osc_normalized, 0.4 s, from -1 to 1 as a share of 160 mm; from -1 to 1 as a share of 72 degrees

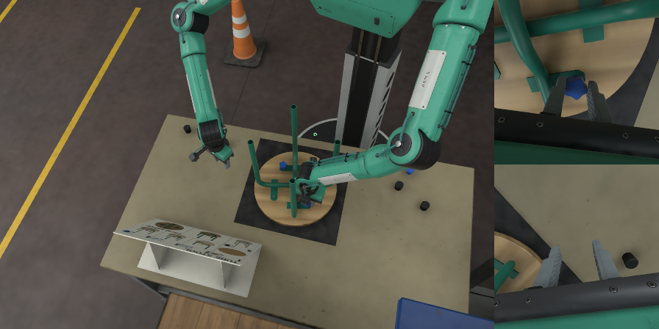R 514 -285 115, -1 1 -100, -13 -99 -1, 43. L 472 53 54, 0 -1 -100, -16 99 -1, 28. Base. Camera 1002 336 1431, -35 -35 -87, -55 83 -12

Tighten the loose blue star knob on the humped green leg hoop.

[0.000, 0.000, 0.000, 0.000, 0.000, 0.000, 0.23, -0.003, 0.000, 0.005, 0.004, 0.000, -0.003, 0.23, 0.000, 0.000, 0.000]
